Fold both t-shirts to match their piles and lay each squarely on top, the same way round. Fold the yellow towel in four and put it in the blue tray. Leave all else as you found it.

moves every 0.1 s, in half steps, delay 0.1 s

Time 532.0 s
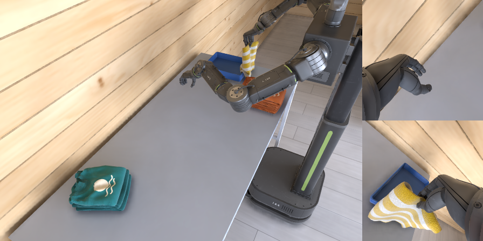C543 R592695623501600499419501559003t508526604i519541605m502542607r489540603l476540592e675627644 L500713555489599509574514435032t513483604i518438605m504438605r489438602l477436592e554673467

R461518524498496497500
R459518525
R457518526497498499500
R456520524497498499500e454500493
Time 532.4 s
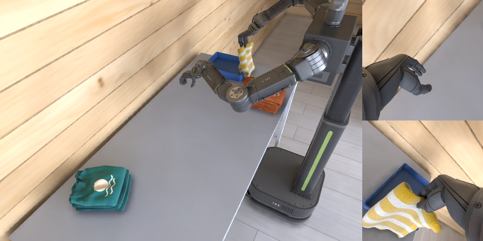C543 R585698627503600498418504558003t508526604i519541605m502542607r489540603l476540592e670628644 L500713555489599509574514435032t513483604i518438605m504438605r489438602l477436592e554673467

R456522524498498497500
R458526523498496497500
R460528522498496497500
R460530522498494497500
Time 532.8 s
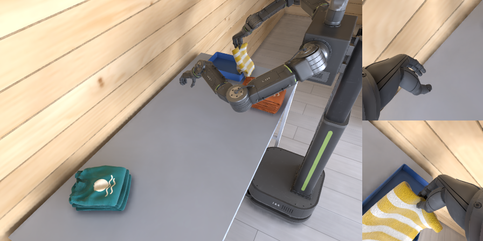C543 R578702631505600496418506556003t509526604i519541605m502542607r489540603l476540592e663628643 L500714555489599509574514435032t513483604i518438605m504438605r489438602l477436592e554673467

R461532521
R463534520498496497500
R463536520499496498500
R465536519498496497500
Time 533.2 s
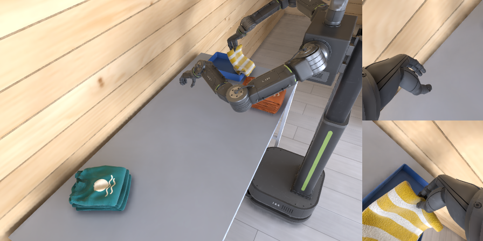C543 R571708635508600495416509554003t509526604i519541605m502542607r489540603l476540592e656630642 L500713555489599509574514435032t513483604i518438605m504438605r489438602l477436592e554673466

R467534518499496498500
R468534517499496498500
R471534518499498498500
R471532518499498498500e460520485
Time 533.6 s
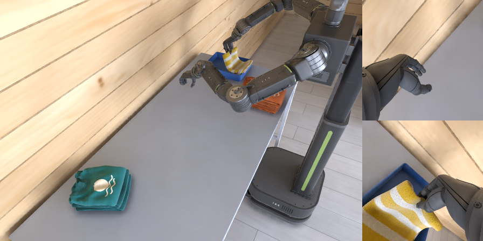C543 R566714638510599494415511552003t509526604i519541605m502542607r489540603l476540592e650634640 L500714555489599509574514435032t513483604i518438605m504438605r489438602l477436592e554673466

R473532517e462518484
R474530516499498498500
R478530514
R480528513
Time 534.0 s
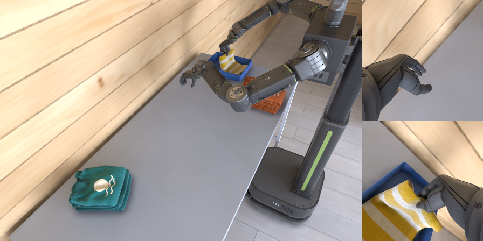C543 R561719641511599493415513551003t509526604i519541605m502542607r489540603l476540592e644637638 L500714555489599509574514435032t513483604i518438605m504438605r489438602l477436592e554673466

R482526509499500498500
R487518506
hold
hold
